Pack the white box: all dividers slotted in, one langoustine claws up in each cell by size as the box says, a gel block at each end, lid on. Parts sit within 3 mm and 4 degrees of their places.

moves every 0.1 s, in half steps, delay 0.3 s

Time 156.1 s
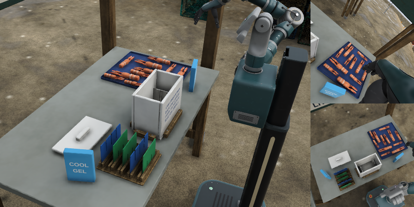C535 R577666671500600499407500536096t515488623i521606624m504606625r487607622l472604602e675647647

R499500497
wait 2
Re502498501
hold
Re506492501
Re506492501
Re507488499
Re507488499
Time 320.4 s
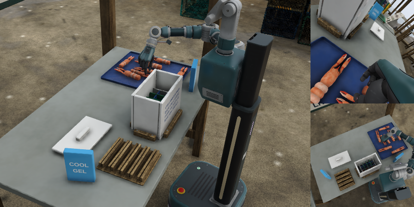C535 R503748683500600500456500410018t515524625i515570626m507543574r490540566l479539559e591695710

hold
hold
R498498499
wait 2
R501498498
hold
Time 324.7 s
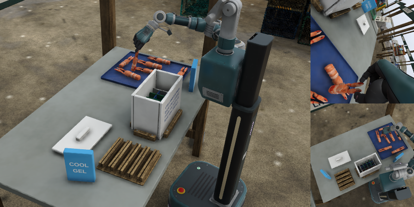C535 R486718700463591518455500410013t515527625i515566625m507544565r490542558l479541553e589684710

R498384442492498482500
R512406424
R520412415500498500500
R525414406e506458494
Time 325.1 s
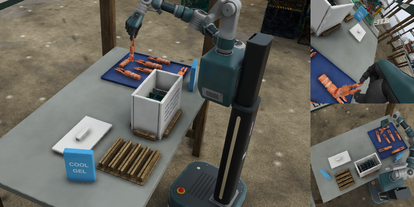C535 R480696696486599506456500410013t515527625i515566625m507544565r490542558l479541553e570670702

R532420401500498500500e512458495
R544430396500498500500e519464499
R556442396500498500500e521474503
R565454396e527478506
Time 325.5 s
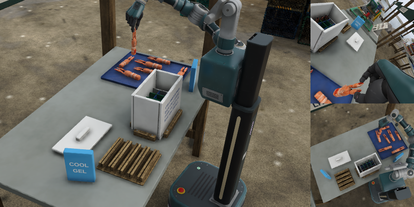C535 R485677677487599506457500410013t515527625i515566625m507544565r490542558l479541553e572662701

R572466396500498500500e531478506
R579476395e531482506
R583486397e531486506
R586494399498498499500e529486505
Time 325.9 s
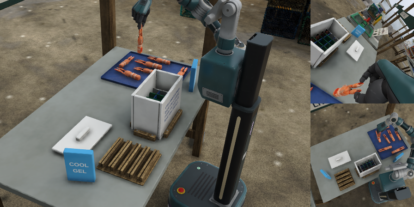C535 R495668659487599506458500409013t515527625i515566625m507544565r490542558l479541553e578656701

R586500399e524482502
R578504397501498498500e514478496
R564504394e498472487
R543508394498498499500e481472480
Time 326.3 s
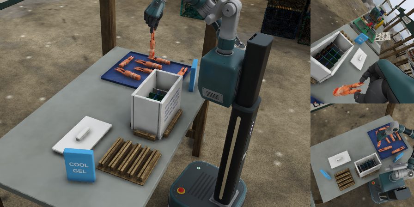C535 R512665638487599506459500409013t515527625i515566625m507544565r490542558l479541553e584653702

R525512397498498499500e469470474
R509514411e464472471
R497512427t501508498i500495499e464476471
R491508447e471484477
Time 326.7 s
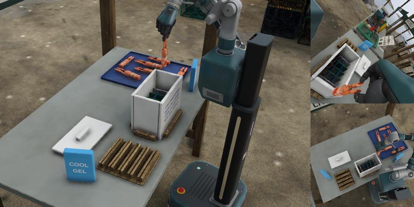C535 R523666618487599506460500408013t515527625i515566625m507544565r490542558l479541553e581646698

R493506467
R495502484
hold
hold
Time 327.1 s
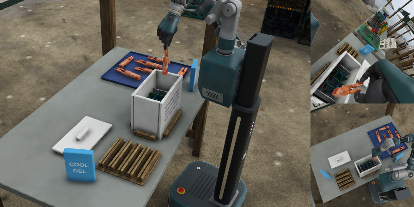C535 R522669604487599506461501408013t515528624i515567625m507544565r490542558l479541553e574642693

hold
hold
hold
hold
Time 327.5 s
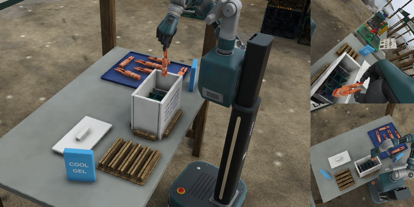C535 R522669604487599506461500408013t516528624i515567625m507544565r490542558l479541553e574642693

hold
hold
hold
R500502496
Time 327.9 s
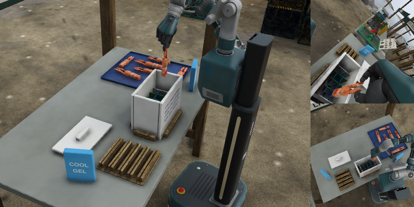C535 R522669604487599506461500408013t516528624i515567625m507544565r490542558l479541553e574642693

R500504496t500506499i501493499
R500508496
R500512496
R503522495499502502500
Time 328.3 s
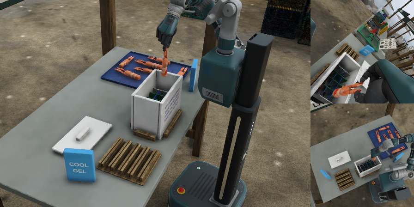C535 R522669603487599506461500408013t515528624i515567625m507544565r490542558l479541553e574642693

R503532495497502501500
R501544494
R498552495
R498562495500502500500e499518511
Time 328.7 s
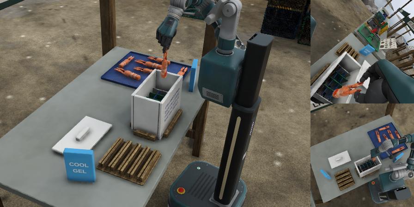C535 R522672603487599505460499408013t515527624i515566626m507544565r490542558l479541553e574644694

R500568496e500520512
R502574497e498524512
R501578498e495532513
R499580497e493532512
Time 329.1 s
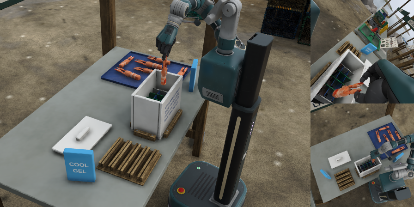C535 R522685603487599504459499409013t515527624i515566626m507544565r490542558l479541553e573647696

R499580497e491532509
R500576496e491530509
R501572498e490530506
R501566498
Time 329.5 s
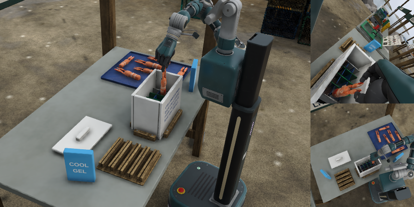C535 R522699603487599504459499409013t515527624i515566626m507544565r490542558l479541553e571653697

R499558497
R499548497
R500538496
R502526497
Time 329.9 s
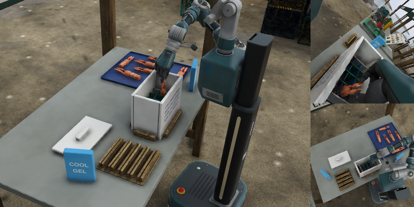C535 R522714603487599504459499409013t515527624i515566626m507544565r490542558l479541553e569659698

R501518498
R501510498
R499506497
hold
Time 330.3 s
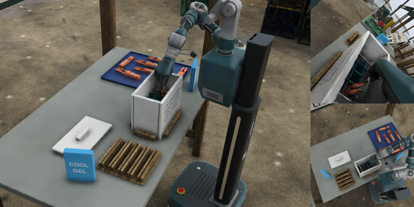C535 R522721602487599504459499409013t515527624i515566626m507544565r490542558l479541553e567663699

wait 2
Rt500503499i501497499
Rt501500500i500499500
Rt500499500i500501500
Rt500498500i500502500
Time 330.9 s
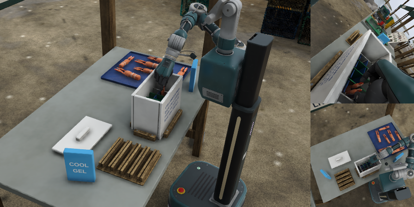C535 R522722603487599504459499409013t515527624i515566626m507544565r490542558l479541553e567663699

Rt500498500i500502500
Rt500497500i500503500
Rt500496500i500504500m500499503r500500502l500500502
Rt500497500m500499506r500499504l500498503
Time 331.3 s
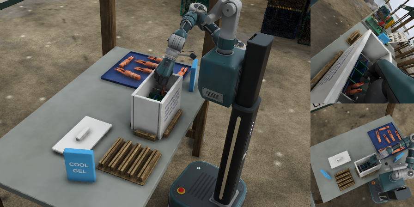C535 R522722603487599505459499409017t515525624i515569626m507544565r490542558l479541553e567663699

Rm499500506l501498503
Rm499500505r500500503l501499503
Rr500500503
Rm500500502l500500502
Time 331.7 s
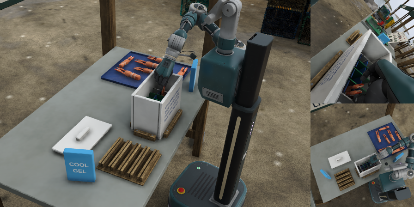C535 R522722603487599505459499409022t515521624i515573626m506543571r490541562l479539556e567663699

Rr500500502l500500502
hold
Rr500499501
R501498498
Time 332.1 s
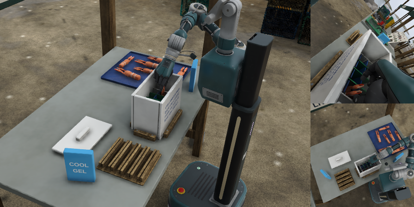C535 R522722603487599504459499409022t515521624i515573626m506543574r490541565l479539559e567663699

R501488498
R501472498
R502448497e514470499
R500428500e520460497
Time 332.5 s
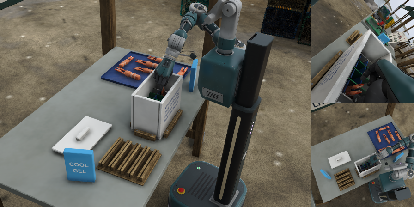C535 R522721603487599504459499409022t515521624i515573626m506543574r490540566l479539559e568663699

R489418515500506500500
R477422537500512500500
R459450569498520499500
R447478592499526497500
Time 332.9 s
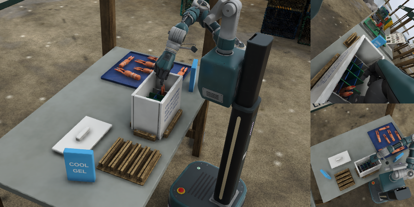C535 R522708604487599505458499409022t515521624i515573626m506543574r490540566l479539559e571656698

R437498605499530497500e545520525
R436500606499532497500e539516520
R437498605499532497500e531514515
R437498605499532497500e523516513
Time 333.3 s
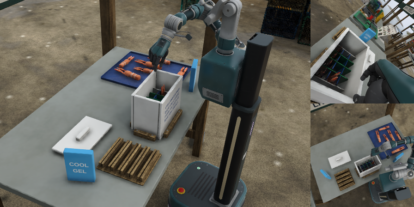C535 R510702624489599506441498419022t515521624i515573626m506543574r490540566l479539559e580658703

R436498606498532499500e516514509
R436500606498532499500e510510506
R438500607500532500500
R439502606500532500500
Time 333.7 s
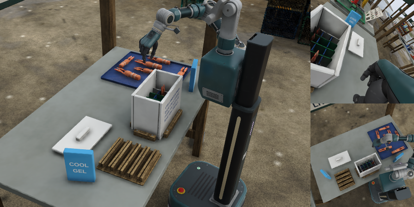C535 R499702643492600506427499432022t515521624i515573626m506543574r490540566l479539559e585661706

R442508607498532499500
R446514609498534499500
R452520611498536499500e491508500
R458526612498536499500e491508500
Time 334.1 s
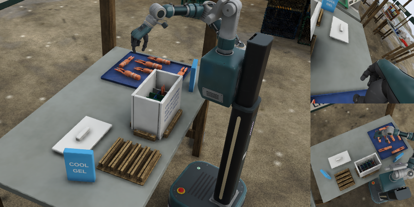C535 R487703665495600506413499450022t515521624i515573626m506543574r490540566l479539559e585664706

R464532610498538499500
R470540611498540499500
R475548610498540499500
R480554610498540499500
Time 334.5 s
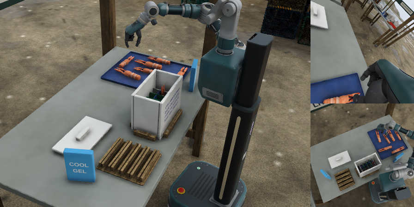C535 R478708689498600505404499473022t515521624i515573626m506543574r490540566l479539559e583666706

R486558607497540501500e487524499
R492564605497540501500e485524498
R495566603497540501500
R495568603499540502500
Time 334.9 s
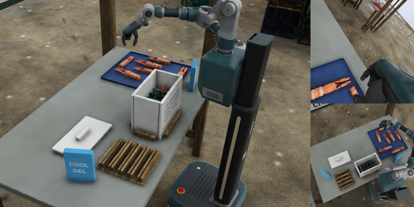C535 R474719712500600503400500501022t515521624i515573626m506543574r490540566l479539559e581671706

R497568604499540502500
R496568601497540501500
R497568588497534501500
R498568570499528502500
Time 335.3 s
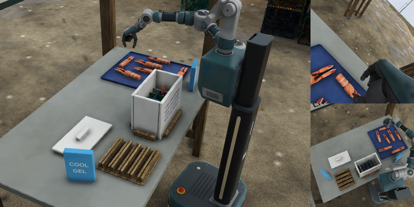C535 R473734736500600501405500532022t515521624i515573626m506543574r490540566l479539559e576677705

R500558541502518501500
R500540516
R498520499
R500506496
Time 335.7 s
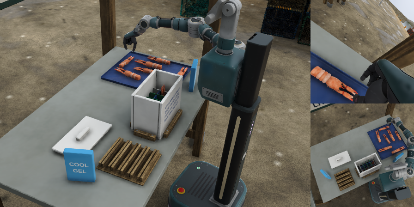C535 R473746748500600499412500547022t515521624i515573626m506543574r490540566l479539559e569686702

hold
hold
hold
hold
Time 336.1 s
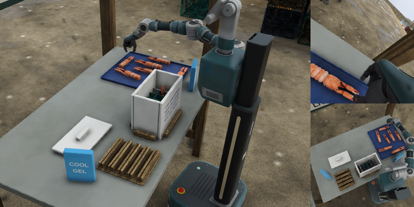C535 R472749749500600500412500547022t515521624i515573626m506543574r490540566l479539559e568687701

R503496495
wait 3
Rt500503500i500496500
Rt500504499i500495499
Rt500502500i500497500
Rt500503499i500496499
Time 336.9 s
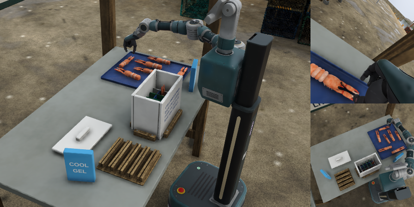C535 R473749748500600500412500547022t515521624i515573626m506543574r490540566l479539559e568687702

Rt500505499i500494499m500500497r500501498l500500498
Rt500500501i500501500m500500501r500500501l500500501
Rt500498501r500500501l500500501
hold
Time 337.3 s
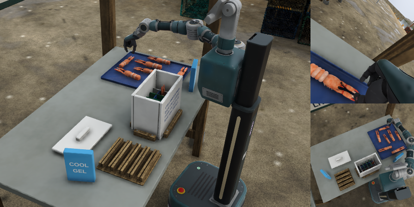C535 R473749748500600500412500547014t515526624i515567625m506543573r490540565l479539559e568687702

hold
R507508499t500499500
R513518505500498500500
R520534509e504518500
R520544509500496500500e501524498
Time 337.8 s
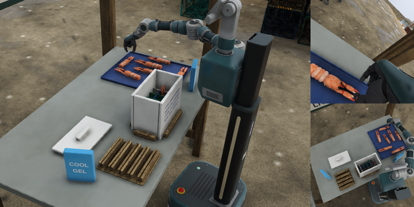C535 R473749748500600500412500547017t515524625i515570625m506543575r490540566l479539560e568687702

R514544503e496526495
R504532500
R500514496
R502504497
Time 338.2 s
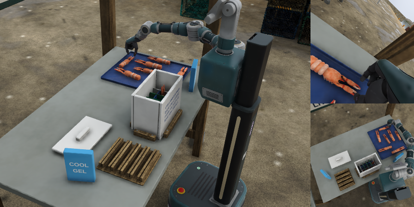C535 R476757751500600500411500545018t515524625i515570625m506543575r490540566l479539560e570691702

hold
hold
Rt500506500i500495500
hold
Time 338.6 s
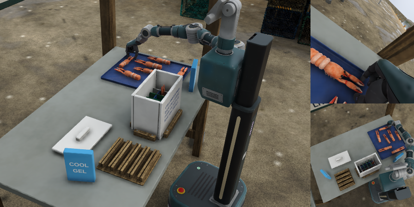C535 R476760751500600500411500545018t515524625i515570625m506543575r490540566l479539560e569693702

Ri500495500
Rt500504499i500496499m500500499r500500499l500500499
Rt501506498i501494498m500500497r500500497l501500497
hold
R501478494497500501500t501508498i501493498m500500497r500500497l501500497
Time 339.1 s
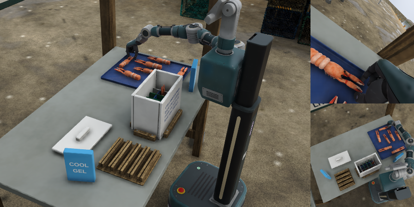C535 R476760751500600500411500545013t515527625i515567626m506543574r490540566l479539560e569693702

R499448493494500503500i500493499m500500497r500500497l500500497
R495414484489500508500m500500497
R491394472486500508500m500500497r499501498l500501498
R481388455483500509500e508454507
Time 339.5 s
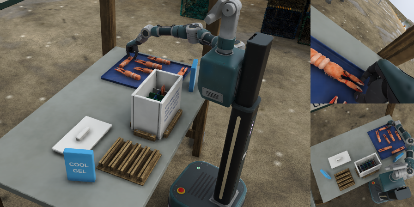C535 R476758750500600499411500545013t515527624i516567625m506543571r491540562l479539556e570691702

R475396442481500510500m500501498r500501498l500501499e499456502
R470416435482500508500e497468496
R472436436484500507500e493476496
R475458442488500505500
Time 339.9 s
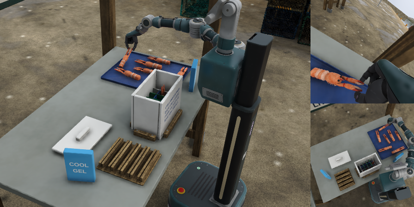C535 R472735743493599487411499545013t515528624i515567626m506544567r490541560l479540554e573682704

R481476455
R486488467497500501500
R493492480
R495484484503498499500
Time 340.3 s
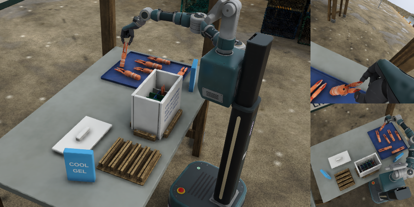C535 R466726732489597479411500546013t515528624i515567626m506544567r490541559l479540554e572677703

R493466480508500498500
R486446463518498492500
R482432446529496484500
R482414433539492480500e468422466
